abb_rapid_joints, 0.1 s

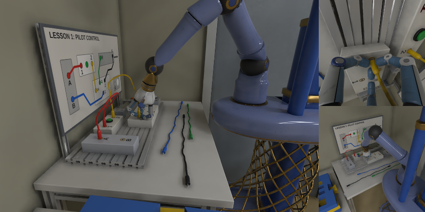R joints -49 44 -39 108 22 23 32, 563 99 69, 32 -19 -93, 81 -45 37, 17, tips 0 -13 130, 16 9 131, -16 8 131. Torso joints 537. Base. Camera 375 848 378, 12 -94 -32, -99 -12 -1
MoveAbsJ [-49.1,43.7,-38.8,107.9,22.1,22.8,32.0], vmax, fine, tool0;
g_MoveTo 16.6;
Set_thumb [0.0,-13.5,129.6];
Set_index [15.7,9.0,131.2];
Set_middle [-15.6,7.5,131.0];
Set_torso [536.8];
Set_base [0.0,0.0,0.0];

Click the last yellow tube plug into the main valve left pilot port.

MoveAbsJ [-49.0,43.7,-38.8,107.8,22.1,22.9,32.0], vmax, fine, tool0;
g_MoveTo 18.6;
Set_thumb [0.0,-17.3,131.6];
Set_index [15.5,8.8,132.1];
Set_middle [-15.6,8.5,132.0];
Set_base [0.1,0.0,0.0];
